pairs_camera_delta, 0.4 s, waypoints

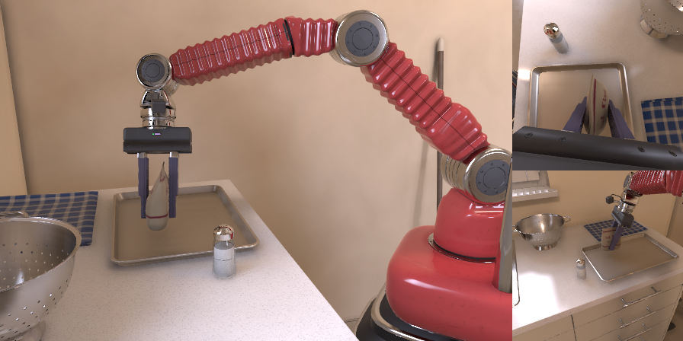R -192 82 895, 2 100 -7, -100 1 -6, 42. Camera 376, 0 -96 -27

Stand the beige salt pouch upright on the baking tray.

position x=+0 y=+21 z=+6 rotation rx=+0.1 ry=-0.7 rz=+0.1 grip=-3
